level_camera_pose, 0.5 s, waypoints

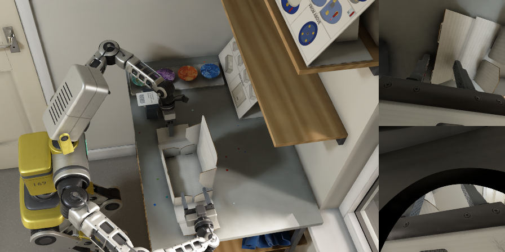R 80 1559 885, -25 3 97, -97 2 -25, 75. L -20 1608 1228, 10 96 -26, 22 -28 -94, 50. Base. Camera 2433, 3 79 61, 100 -4 0
R520890471475503597403502475075 L495902557510596474522472406050 B500500500

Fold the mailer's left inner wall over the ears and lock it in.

R520895471476507597403500476076 L498893549510595471522469407038
